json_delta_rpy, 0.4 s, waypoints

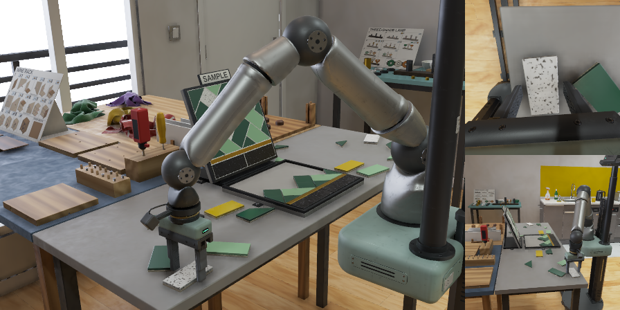R 314 485 20, 0 0 -100, 100 6 0, 65. Base. Camera -408 1122 581, 64 -70 -31, -74 -67 -3

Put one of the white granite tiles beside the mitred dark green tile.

{"arm": {"position": {"x": 0.3, "y": -0.3, "z": -0.4}, "rotation": {"roll": 0.1, "pitch": 0.0, "yaw": 0.0}, "grip": 0.23}, "base": {"forward": 0.0, "left": 0.2, "turn_left": 0.0}}
